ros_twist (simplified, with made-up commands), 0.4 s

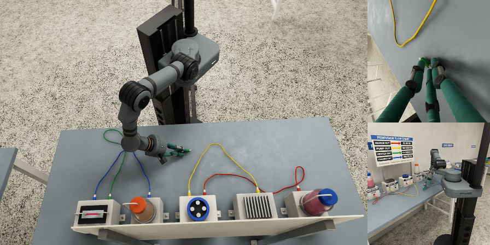R 307 -319 20, 42 56 -71, 48 -80 -35, 17. Base. Camera 668 -635 1122, -37 35 -86, 74 67 -5

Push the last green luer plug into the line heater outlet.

twist: {linear: {x: 0.000, y: 0.001, z: -0.001}, angular: {x: -0.01, y: -0.02, z: -0.01}}
gripper: {position: 0.000}
cmd_vel: {linear: {x: 0.000, y: 0.000}, angular: {z: 0.000}}
